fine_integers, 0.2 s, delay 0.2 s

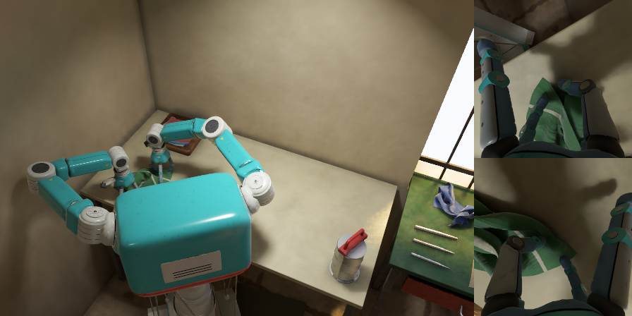R 519 18 19, 0 -1 -100, -22 -98 1, 34, tips 0 -24 123, 96 0 109, 0 23 123, -96 0 109. L 425 185 18, 0 0 -100, 39 92 0, 26, tips 0 20 123, 91 0 113, 0 -19 123, -94 0 110. Base. Camera -881 63 1460, 68 -19 -71, -27 -96 0
51940,1803,1913,31087,-3485,54,3372,0,-2366,12299,9624,0,10858,0,2346,12331,-9582,0,10897,42474,18451,1828,-6293,-30753,14,2573,0,1987,12341,9137,0,11272,0,-1926,12283,-9430,0,11029,0,0,0

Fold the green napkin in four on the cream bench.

51929,1794,1597,31091,-3490,55,3351,0,-2326,12299,9619,0,10869,0,2358,12327,-9588,0,10885,42452,18454,1522,-6296,-30747,13,2651,0,1995,12341,9537,0,10890,0,-2022,12328,-9722,0,10738,-18,0,3
